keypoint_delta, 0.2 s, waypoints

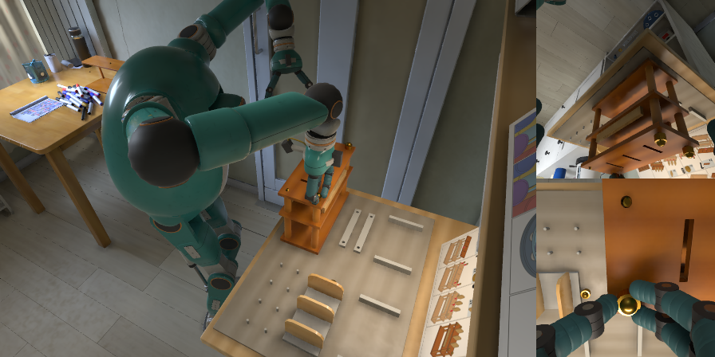R 85 546 561, 1 100 3, 44 -3 90, 8, tips 0 -14 145, 12 11 146, -12 12 146. L 44 503 900, 10 87 -49, 99 -3 16, 126, tips 0 75 145, 12 -74 147, -12 -74 147. Base. Camera 753, -3 66 75, 100 5 0

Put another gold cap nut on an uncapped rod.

R500501500501499504497500496t500498500i500500500m500500500 L500500500500499500500499501 B500500500
